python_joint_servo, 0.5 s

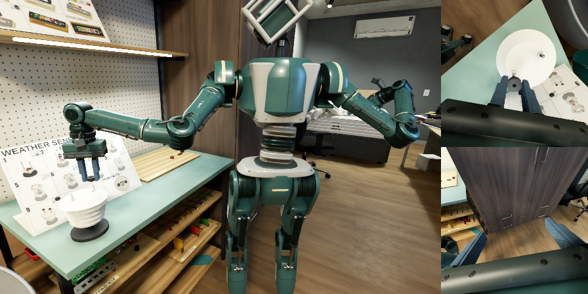R joints -42 41 79 114 113 -89 116, 265 -489 342, 70 48 -53, 66 -72 22, 110. L joints -62 20 99 81 -120 103 105, -189 651 184, 0 0 -100, -15 99 0, 25. Torso joints 489. Base. Camera -868 270 504, 95 -5 -31, -5 -100 1
right.servo_j([-0.732, 0.716, 1.372, 1.982, 1.978, -1.549, 2.024])
right.gripper.move(0.110)
left.servo_j([-1.075, 0.356, 1.733, 1.415, -2.095, 1.802, 1.824])
left.gripper.move(0.025)
torso.move(0.489)
base.move(0.000, 0.000, 0.000)

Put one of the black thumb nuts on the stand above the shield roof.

left.servo_j([-1.069, 0.348, 1.725, 1.416, -2.101, 1.790, 1.819])
left.gripper.move(0.000)
